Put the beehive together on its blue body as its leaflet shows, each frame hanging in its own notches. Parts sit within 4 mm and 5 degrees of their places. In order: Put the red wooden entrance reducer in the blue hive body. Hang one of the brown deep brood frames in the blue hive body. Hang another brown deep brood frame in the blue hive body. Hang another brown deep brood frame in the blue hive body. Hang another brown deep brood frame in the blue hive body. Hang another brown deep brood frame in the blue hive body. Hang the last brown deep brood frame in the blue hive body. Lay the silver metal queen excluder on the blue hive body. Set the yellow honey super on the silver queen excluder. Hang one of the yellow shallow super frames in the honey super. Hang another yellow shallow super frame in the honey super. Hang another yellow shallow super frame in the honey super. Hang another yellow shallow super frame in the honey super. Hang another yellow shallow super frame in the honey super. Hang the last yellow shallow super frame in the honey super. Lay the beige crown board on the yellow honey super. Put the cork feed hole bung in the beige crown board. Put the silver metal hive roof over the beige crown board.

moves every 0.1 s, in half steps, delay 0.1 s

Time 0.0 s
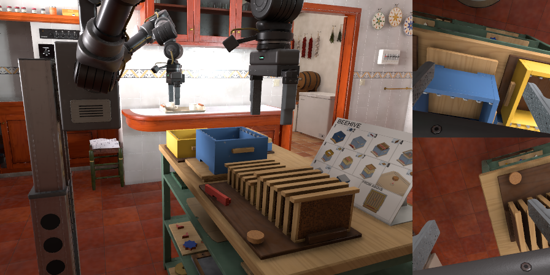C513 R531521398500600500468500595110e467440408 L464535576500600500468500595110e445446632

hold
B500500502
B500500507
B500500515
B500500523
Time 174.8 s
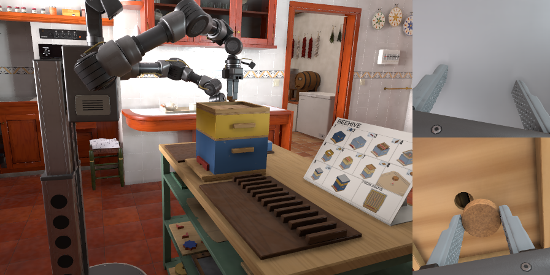C513 R527531583500600500534500406044e484456536 L536592676538591513534499406080e456500679

R502528523
R501520502
R501508497
hold
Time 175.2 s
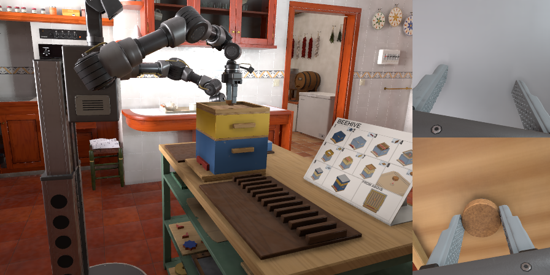C513 R528535586500600500534500406044e484459539 L536592676538591513534499406080e456500679

hold
hold
R500506500
R502514499
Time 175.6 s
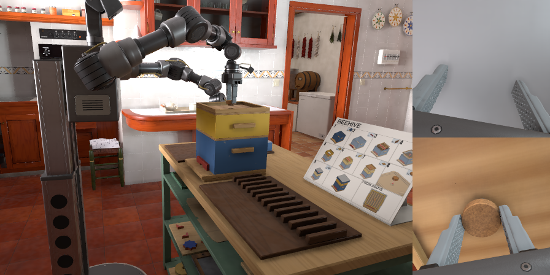C513 R527535587500600500534500406044e484459539 L536592676538591513534499406080e456500679

R501518497
R500518500
R500516500
R500514500
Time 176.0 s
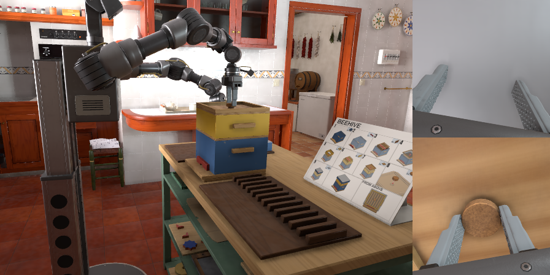C513 R528539586500600500534500406044e485461539 L536592675538591513534499406080e456500679

R500508500
hold
hold
hold
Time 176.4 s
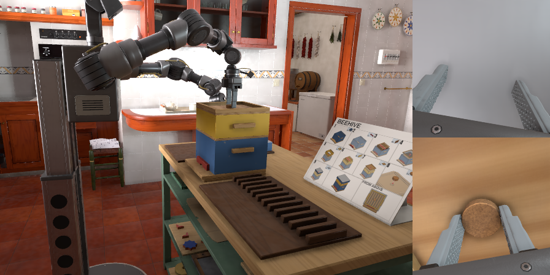C513 R528540586500600500534500406044e486462538 L536592675538591513534499406080e456500679

R500500500500500500514 L500514500
R500500500500500500512 L503528501502498499500
L503536501
R500496500 L500530500
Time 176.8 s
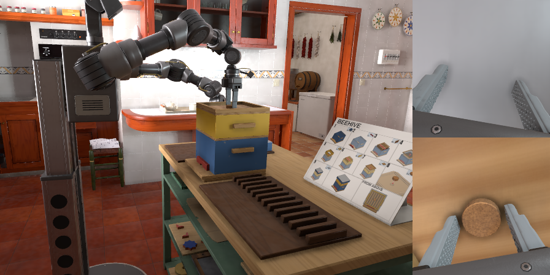C513 R528540586500600500534500406056e486462538 L537596676538591514535500406080e457503678

R500482500 L486524498501500502500
R496462500 L469520494500502504500
R480440500 L442522488497502508500
R461430500498500501460e472442486 L419522486495500513500
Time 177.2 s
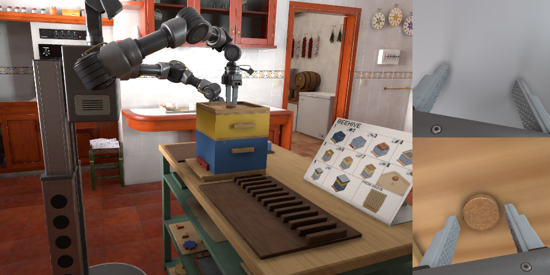C513 R527535586500600500534500406056e485460539 L534597675539591514535500406080e456503679

R442444502498500501460e476442471 L405522483494500516500
R433470501498500501460e484452463 L405524483494500516500
R441488500500500500463e491466465 L402524482494500516500
R461494500e492476477 L405524483494500516500
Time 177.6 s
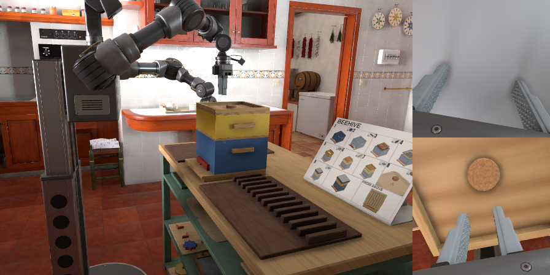C513 R516526586500600500534500406022e481450534 L519597671533593512534500406080e450500687

R481498502 L405524483495500518500
L405524483493500518500
L403524484493500518500
R501502502 L403524484494500516500
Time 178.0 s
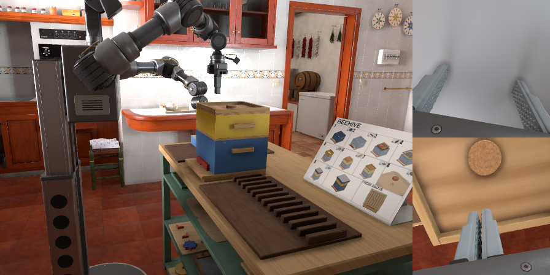C513 R512525586500600500534500406004e480447531 L500597667525596509535500406080e443498694

L405524483494500516500e477500521
L402524482495500518500
L401524483495500518500
L403524484494500516500
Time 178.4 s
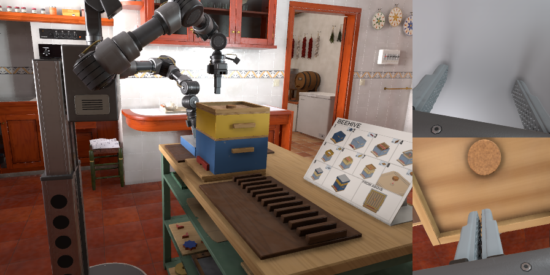C513 R512526585500600500534500406004e480446531 L486597664519598507534500406080e440496697

L404524486494500516500
L407520487494500516500
L424508488
L451492493497500508500
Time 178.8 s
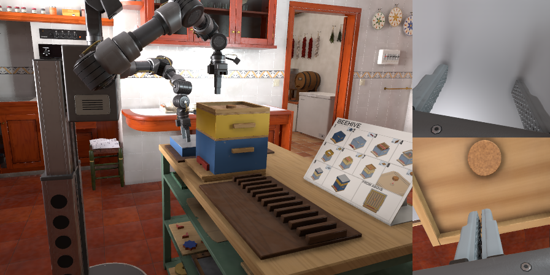C513 R512526586500600500534500406004e480446531 L470598661512599504535500406080e435496701

L474478496498500505500
L493466499e493470503
L499476498
hold
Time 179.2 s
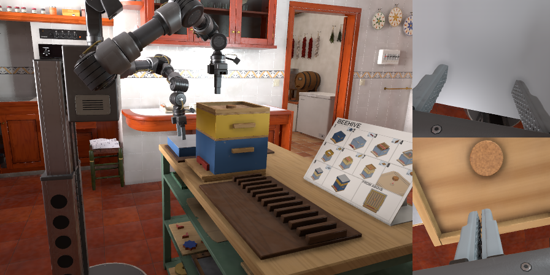C513 R512526586500600500534500406004e480447531 L465593661509600503535500406080e432493703

L499498498
hold
hold
hold
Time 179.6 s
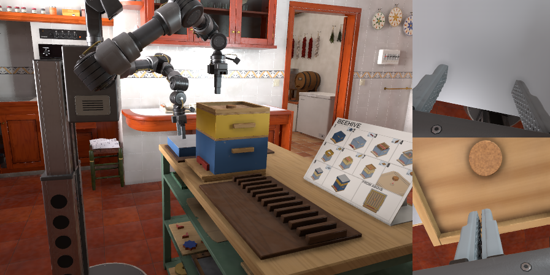C513 R512526586500600500534500406004e480447531 L465593661509600503535500406080e432492703

hold
hold
hold
R500502500
hold
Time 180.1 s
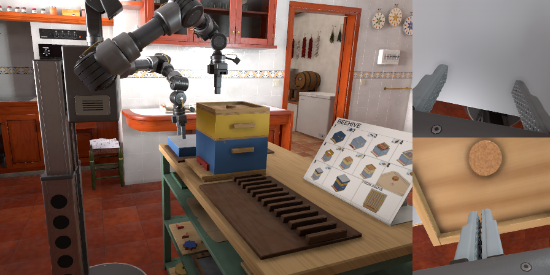C513 R512526586500600500534500406004e480447531 L465593660509600503535500406080e432492703

hold
hold
B500500504
B500500516
B500500534
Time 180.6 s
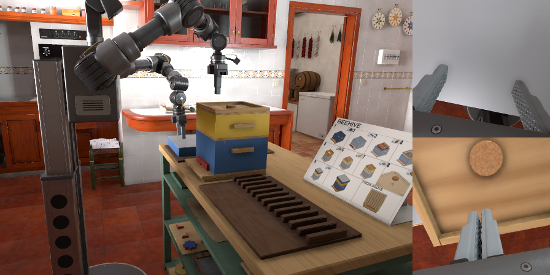C513 R512526588500600500535500406004e480447532 L464593661509600504536500407080e430492704

R498500505 L497500503 B500500551
L494500507 B500500562
B500500570
R496498502 B500500572
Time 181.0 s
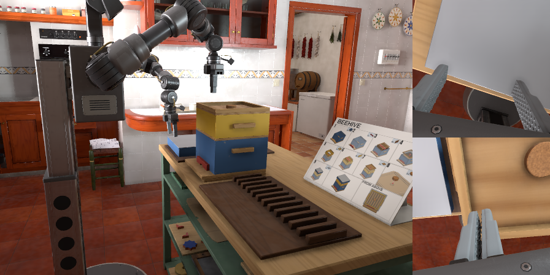C513 R506526607500600500548500412004e483447545 L449593673508600505549500413080e413492709

L499500498 B500500567
B500500557
R503500497 B500500543
B500500526
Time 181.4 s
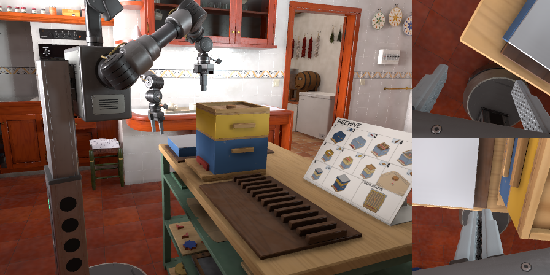C513 R495526630500600500563500423004e483447565 L426593685507600506564500423080e384493714

R505500496 L505500498
hold
R504500494 L505498496
hold
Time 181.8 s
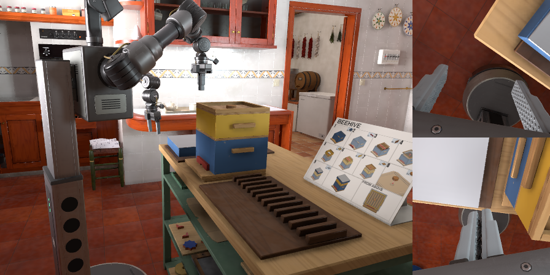C513 R493526633500600500566500424004e483447570 L423593686507600506566500425080e377493714

hold
hold
hold
hold
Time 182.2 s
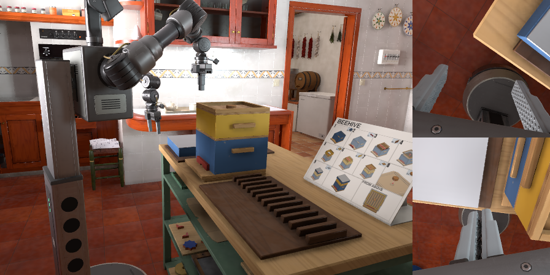C513 R493526633500600500565500424004e483447570 L423593686507600506566500425080e377493714

hold
R503502497502504495495 L518496505503504497460
R505502498506508489500 L539494513505508491460
R509504496513514479500 L570488524508514483460
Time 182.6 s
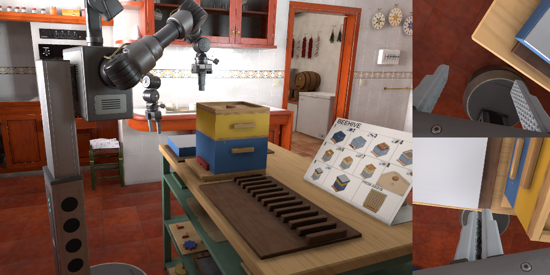C513 R493526632502600501564499423004e483447570 L425592687508599507565500424070e377492713

R515504494517518475500 L590486530513518479460
R518506492518522472500 L605482534515522476460
R518506492517524470500 L609480535515524474465e523498492
R516506493519524468500 L611480538516524473500
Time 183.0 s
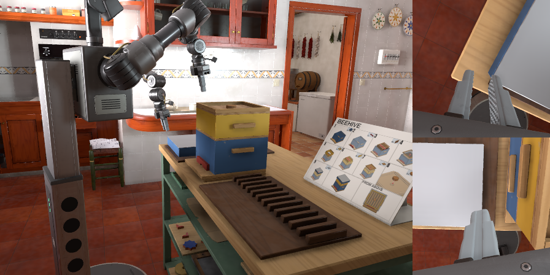C513 R497527631523597511552497414000e487445564 L446589693525596513553498415005e382493712

R515506494519522468500 L612480540516524473500
R516520491517522469500 L609482539516522473500
R516544491517522470500 L608488535515522474500
R514578492514516476500 L586512527512518477500
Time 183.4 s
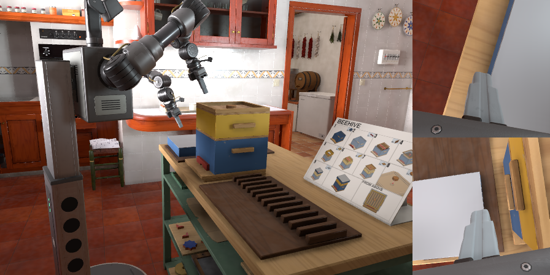C513 R499530630542589516539498408000e486445564 L465586700542589517540499408000e385494711

R509604496509510485500e510554548 L559536520509512485500
R505622498e514568551 L531544510505506491500
R500624500 L513534505
R499622498 L500522500
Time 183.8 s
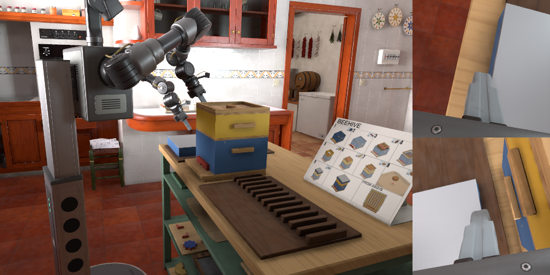C513 R501551629551584518533500406000e487454572 L475592703551584518533500406000e389501710

R497622499
R499622498
R500620500
R500610500e513596520
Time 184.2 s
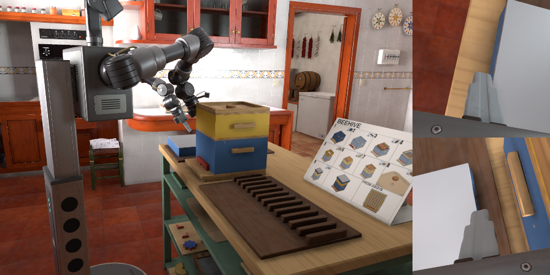C513 R501575629551584518533500406000e491472580 L475594703551584518533500406000e389503710

R500596500e513594514
R499570498
R499546498
R500522500
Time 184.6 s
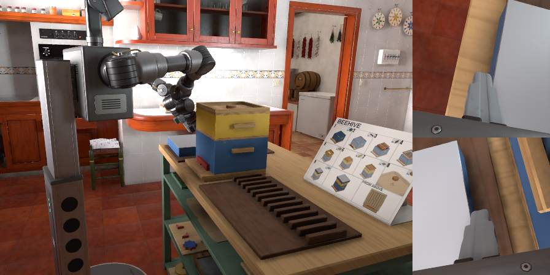C513 R501593629551584518533500406000e493491583 L475594703551584518533500406000e389503710

hold
hold
hold
hold
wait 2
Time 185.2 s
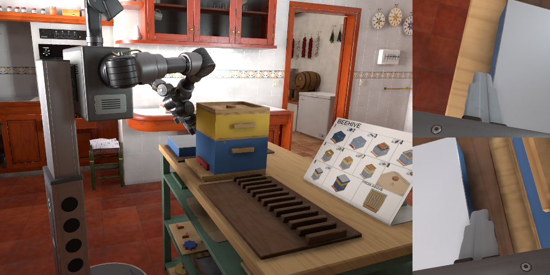C513 R501594629551584518533500406000e493492583 L475594703551584518533500406000e389503710

R498498501
hold
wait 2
R500514500e505522498 L499514498
R500528500e510540493 L499528498
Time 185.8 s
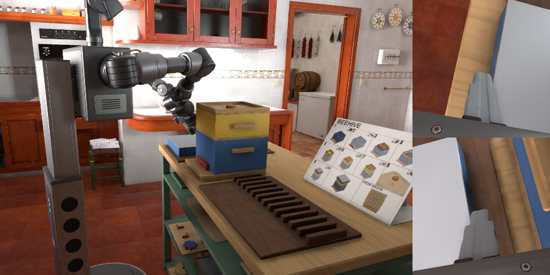C513 R501594629551584518533500406000e493492584 L475594703551584518533500406000e389503710

R500540500e508550499 L499542498
R501540502 L499542498
R499530507 L501530493
R495516513 L502514486499502498500
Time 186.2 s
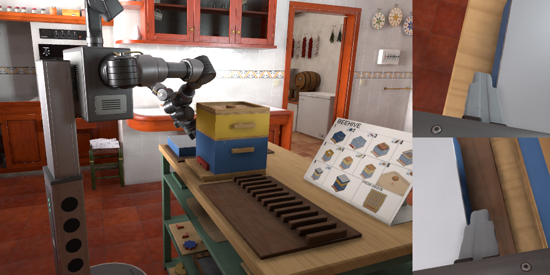C513 R501602630551584518533500406000e494501583 L475602703551584518533500406000e390508709

R492504517 L504502481
R492498517 L505498482
R494488511 L505488487e511486495
R494472511 L505472487e504474500
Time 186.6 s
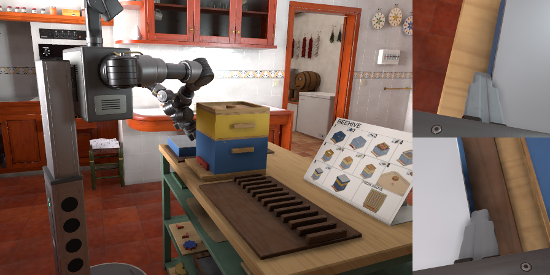C513 R501602631552584517533499406000e492502585 L475602701551584519533501406000e391509709

R494446511 L508446488
R493422510 L505422487
R492400508e496418495 L504398485
R492388508e492406492 L503386483
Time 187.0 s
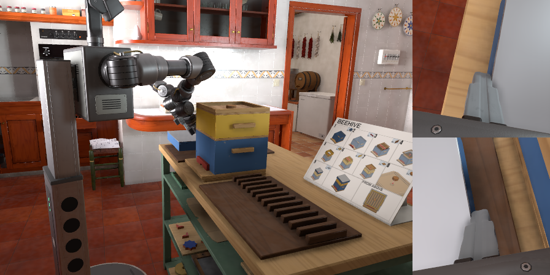C513 R501592632551584517533499406000e493496584 L475593702551584519533501406000e391503709

R492382508e492404486 L506382484
R493382510e488406483 L507382486
R495380509e484402479 L507378486
R493380510e473396479 L505378487
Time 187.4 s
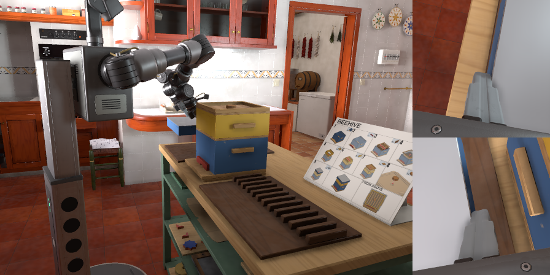C513 R501568632552584516533499405000e491473580 L476569702551584519534501406000e387486709

R492382508e465394476 L504380485
R491382509e467404471 L504380485
R492382508e474416466 L504380485
R494380507e468414462 L508378483
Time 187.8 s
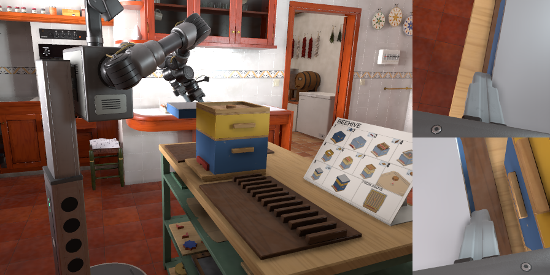C513 R500550632551584516533499405000e487459576 L475550701551584519534501406000e385476708

R503382497e465410454 L514382472
R507388482e473418444 L521386458
R516406458 L530404434
R529426437 L541424414
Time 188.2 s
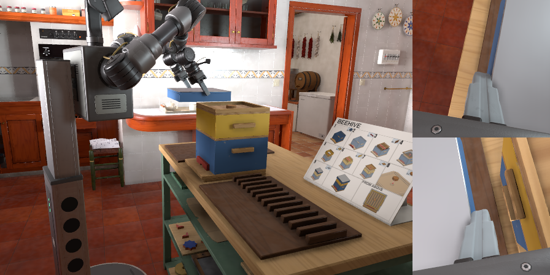C513 R503527627552584516532499405000e482440563 L478527697551584519534501406000e385461702

R541454420 L550452397
R547476414 L558472389
R548490411 L559486386
R545494410e537494401 L556492385e576478434
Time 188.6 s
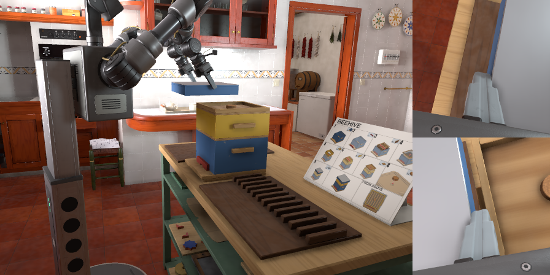C513 R513521609552584517532499405000e490436545 L487522679550584519534501406000e398456692

R544494411 L552494385498500496500
R543494409 L551494383
R543496409 L553494382
R545498408503498501500 L556496383
